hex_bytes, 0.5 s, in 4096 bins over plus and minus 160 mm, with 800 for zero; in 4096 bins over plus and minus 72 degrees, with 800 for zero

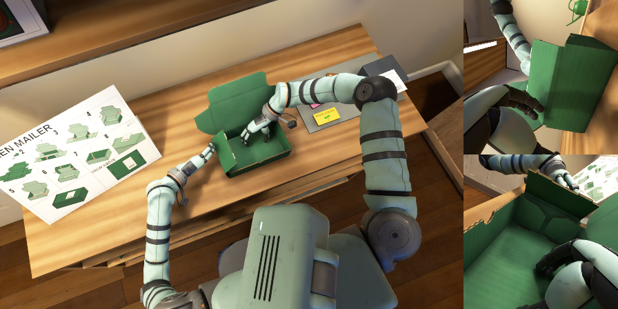R 57 989 389, 3 94 -34, -98 -4 -19, 52, tips 13 7 104, 17 72 106, 4 72 105. L -119 945 334, 19 66 73, -74 58 -33, 62, tips 13 -3 105, 18 -77 105, 3 -76 106. Base. Camera 1826, -3 94 33, 100 3 0

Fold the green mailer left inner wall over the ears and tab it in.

8008008008008008004588008008008008008007F28077F989A6348D67EC80680853B7FF7E47FA7FB86480E7FF843800800800800
